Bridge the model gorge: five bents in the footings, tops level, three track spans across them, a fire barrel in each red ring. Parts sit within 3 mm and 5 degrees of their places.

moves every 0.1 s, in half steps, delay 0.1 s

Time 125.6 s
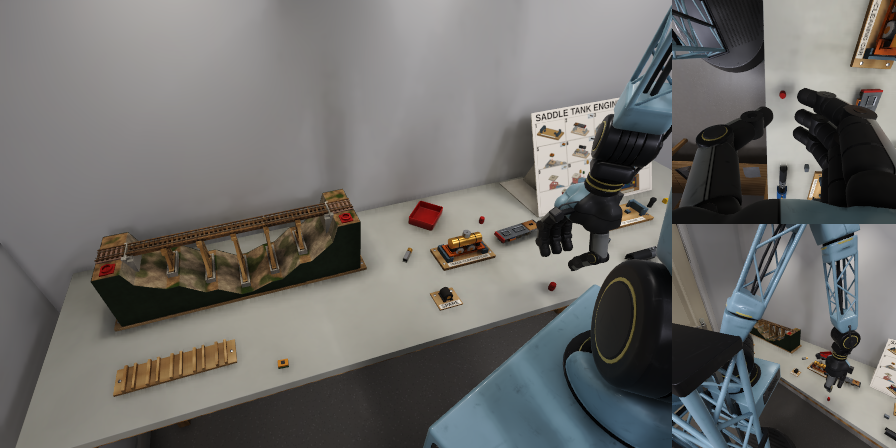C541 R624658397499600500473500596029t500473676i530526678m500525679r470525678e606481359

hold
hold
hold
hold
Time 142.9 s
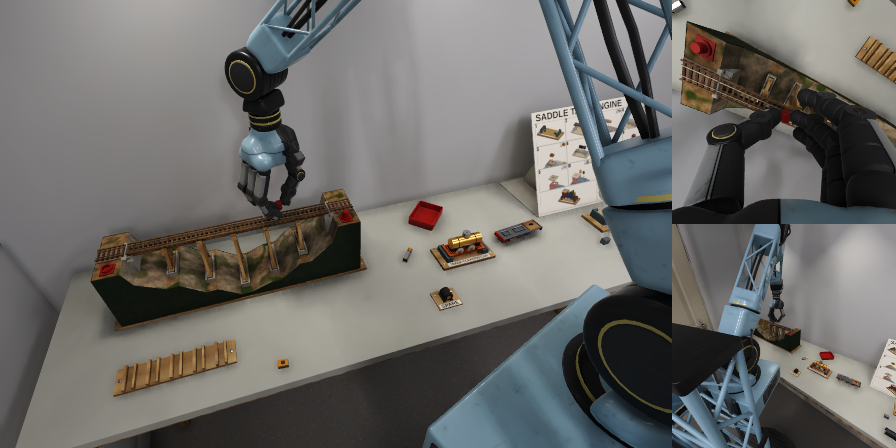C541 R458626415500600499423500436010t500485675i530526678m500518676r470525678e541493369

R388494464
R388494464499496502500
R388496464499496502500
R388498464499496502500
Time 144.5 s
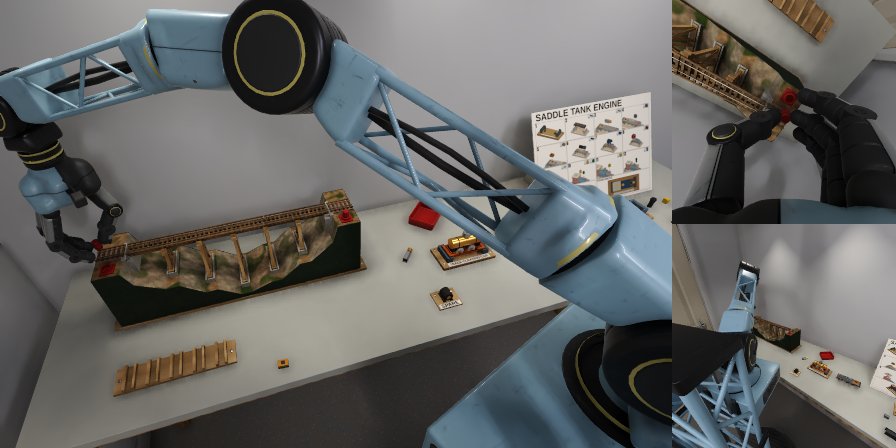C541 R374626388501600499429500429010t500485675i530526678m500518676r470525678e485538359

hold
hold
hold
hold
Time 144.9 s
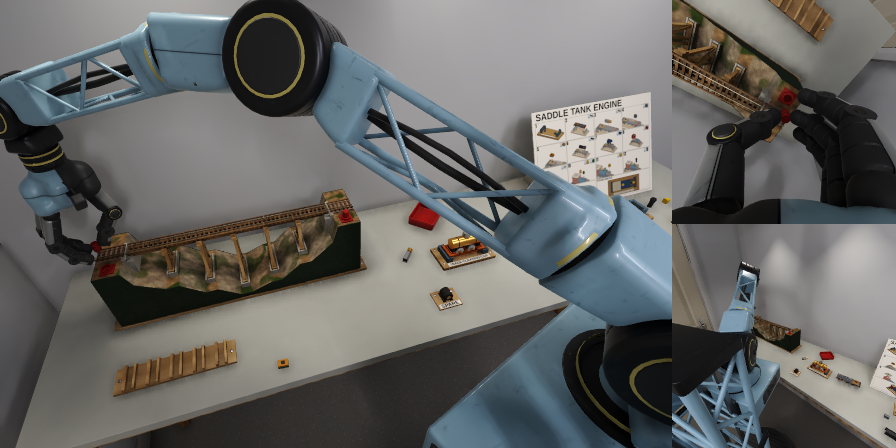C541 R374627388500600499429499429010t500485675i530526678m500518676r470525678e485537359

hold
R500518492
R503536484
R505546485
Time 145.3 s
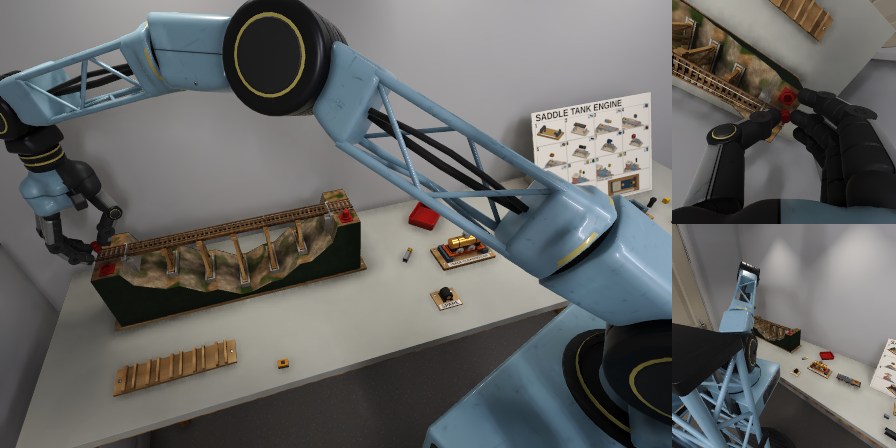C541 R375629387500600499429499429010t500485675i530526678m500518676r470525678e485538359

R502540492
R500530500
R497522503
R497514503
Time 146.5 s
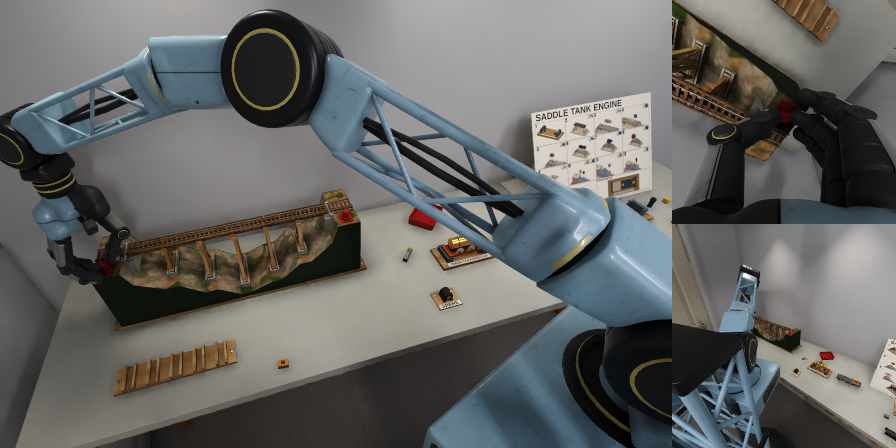C541 R374639386500600499429499429010t500485675i530526678m500518676r470525678e484541360

Rt500497499m500502499
Rt500497499m500502499
Rt500495500m500504501
Rt500493501m500505502
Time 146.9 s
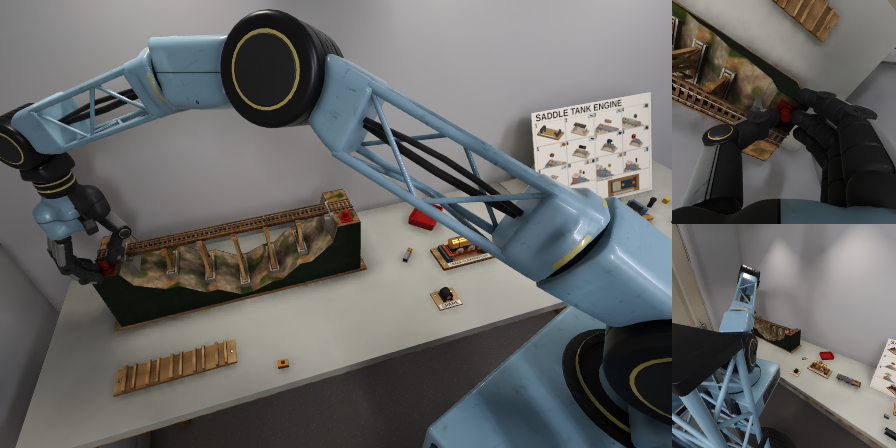C541 R374639386500600499429499429016t500481674i530526678m500520675r470525678e484541360

Rt500492502
Rt500493502m500503501
Rm500502501
hold
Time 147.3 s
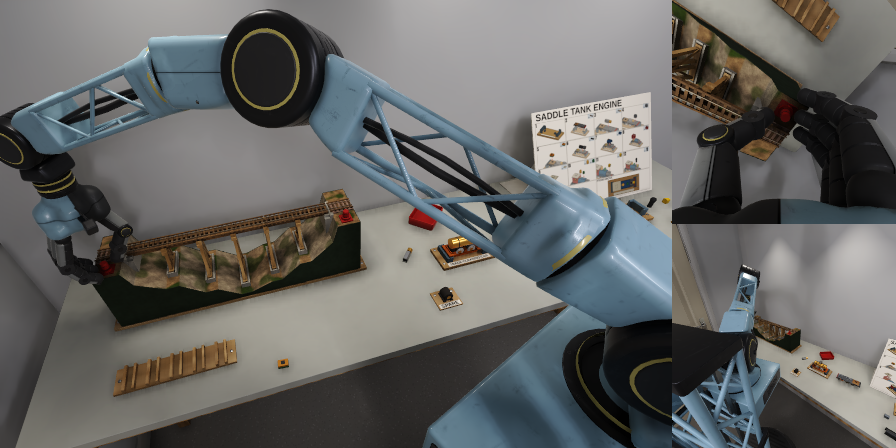C541 R374639386500600499429499429028t500473676i530526678m500525677r470525678e484541360

Rm500501501
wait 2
R500480500t500497500i500504500m500503500r500504500
R504462499t500493500i500507500m500506500r500507500
R525452495t500490500i500510500m500510500r500510500
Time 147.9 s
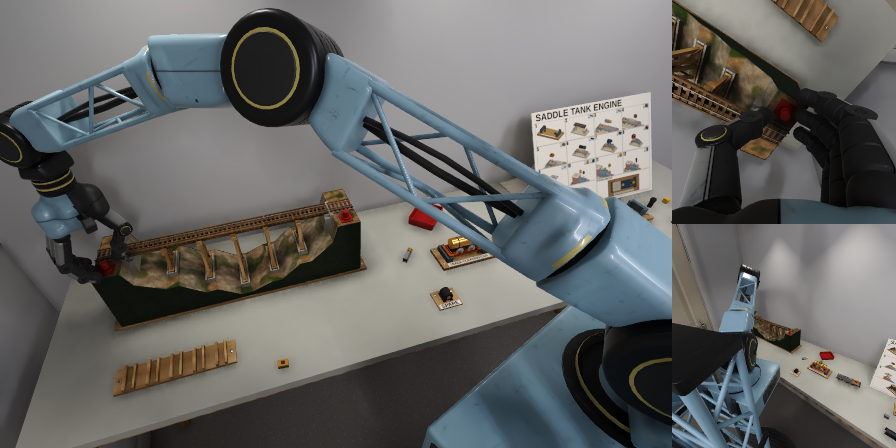C541 R374635386500600499429499429036t500469676i530529678m500529678r470529678e484539359

R551454491t500489500i500511500m500511500r500511500
R573440487t500488500i500512500m500512500r500512500e566406510
R584428484t500489500i500510500m500510500r500511500e576396504
R587422483501500498500i500507500e580398497
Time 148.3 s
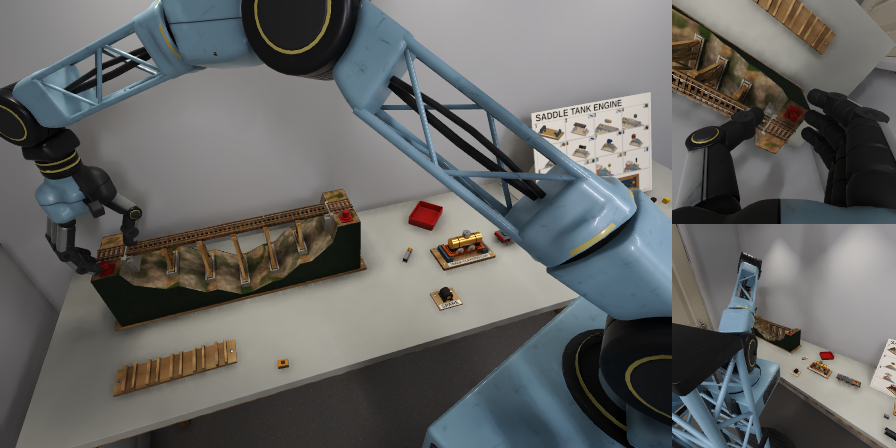C541 R387624384499600500429499429062t500457676i530542678m500542678r470542678e496522360

R585424482
R576432485
R566442489
R549456490
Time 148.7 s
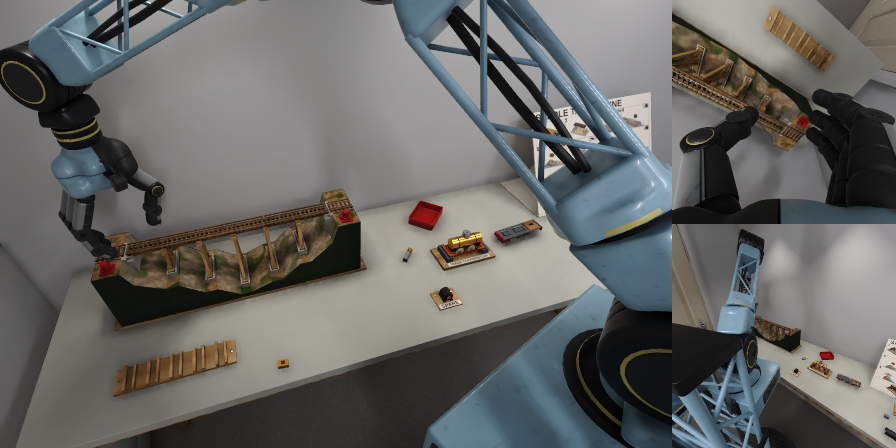C541 R403610380499600500429500429069t500453676i530545678m500545678r470546678e511505358

R535470494
R518484497
R506494500
hold
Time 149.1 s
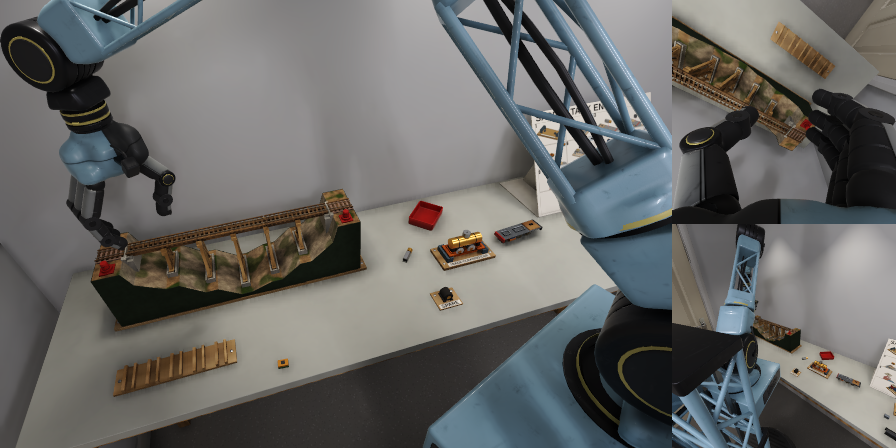C541 R407606379500600500429500429069t500453676i530545678m500545678r470546678e515500357

R500500500
hold
hold
hold
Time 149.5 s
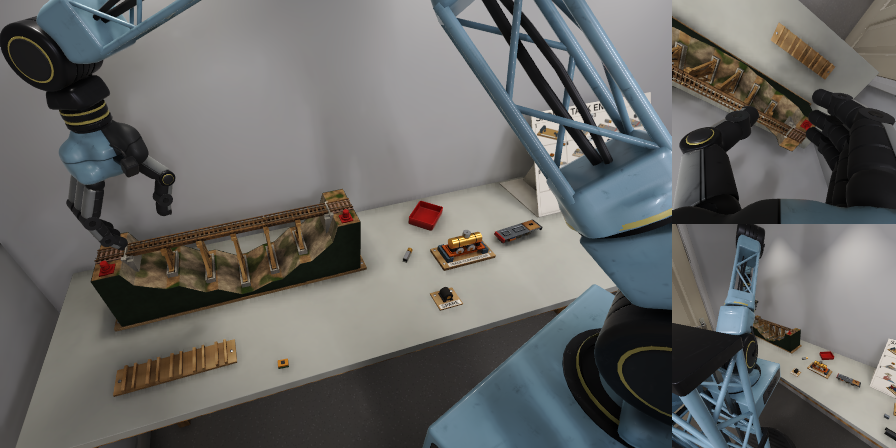C541 R407606379500600499429500429069t500453676i530545678m500545678r470546678e515501357

hold
hold
hold
hold
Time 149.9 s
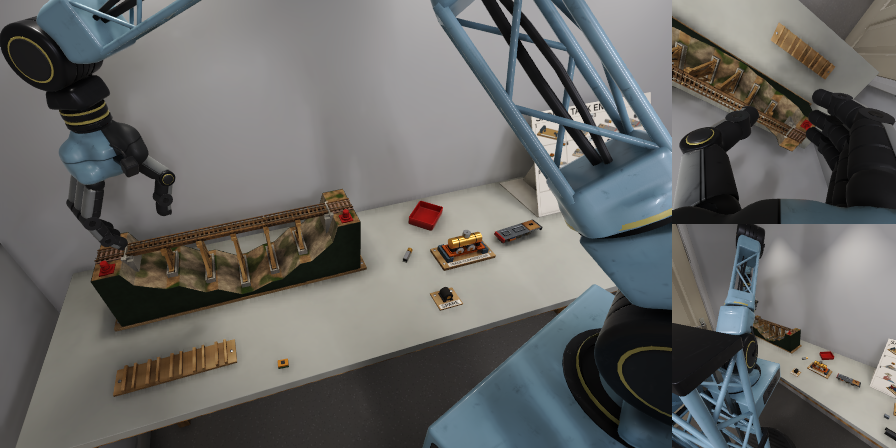C541 R407606379500600499429500429069t500453676i530545678m500545678r470546678e515501357

done
